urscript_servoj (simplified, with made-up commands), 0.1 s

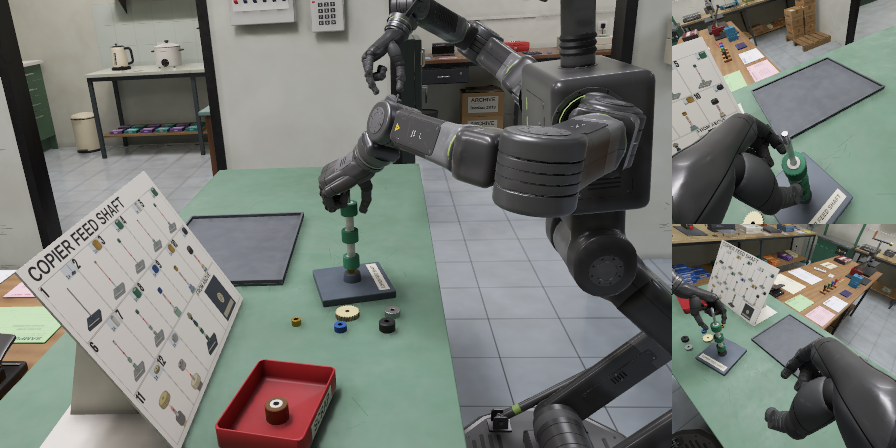R joints 137 71 -99 117 119 -67 35, 377 -194 337, -17 39 -91, 92 40 0, 26, tips 15 18 124, 15 75 125, 6 44 74, -10 40 66, -21 39 59. L joints 105 63 -95 124 75 -51 70, 452 139 171, -5 -42 -91, -99 13 0, 26, tips 15 -18 124, 15 -75 125, 6 -44 74, -10 -40 66, -22 -39 59. Torso joints 252. Base. Camera 364 1199 540, 10 -93 -35, -99 -8 -6
right: servoj([2.3947, 1.2391, -1.7333, 2.0480, 2.0820, -1.1758, 0.6190])
right: rq_move(186)
right: set_thumb([0.015, 0.018, 0.124])
right: set_index([0.015, 0.075, 0.125])
right: set_middle([0.006, 0.044, 0.074])
right: set_ring([-0.010, 0.040, 0.066])
right: set_little([-0.021, 0.039, 0.059])
left: servoj([1.8273, 1.0923, -1.6641, 2.1666, 1.3009, -0.8984, 1.2163])
left: rq_move(186)
left: set_thumb([0.015, -0.018, 0.124])
left: set_index([0.015, -0.075, 0.125])
left: set_middle([0.006, -0.044, 0.074])
left: set_ring([-0.010, -0.040, 0.066])
left: set_little([-0.022, -0.039, 0.059])
set_torso([0.252])
set_base([0.000, 0.000, 0.0000])

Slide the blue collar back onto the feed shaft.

right: rq_move(185)
right: set_thumb([0.016, 0.018, 0.124])
right: set_ring([-0.010, 0.040, 0.065])
right: set_little([-0.021, 0.040, 0.059])
left: servoj([1.8176, 1.1790, -1.6591, 2.1348, 1.3778, -0.8817, 1.0657])
left: rq_move(195)
left: set_thumb([0.015, -0.021, 0.124])
left: set_index([0.015, -0.073, 0.125])
left: set_little([-0.021, -0.040, 0.059])
